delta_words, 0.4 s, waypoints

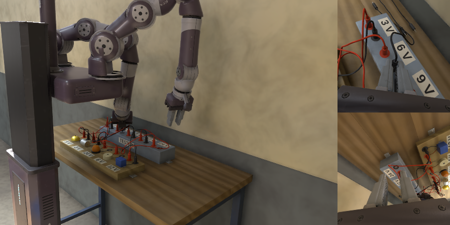R 34 311 1086, -16 93 34, -90 1 -45, 27. L -215 434 1371, -11 72 69, 99 1 15, 10. Base. Camera 1348, 1 25 97, 100 -5 0

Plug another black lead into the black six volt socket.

R right 0 tipaway 0 L down 17 near 1 tipaway 0 close 10 B500500500
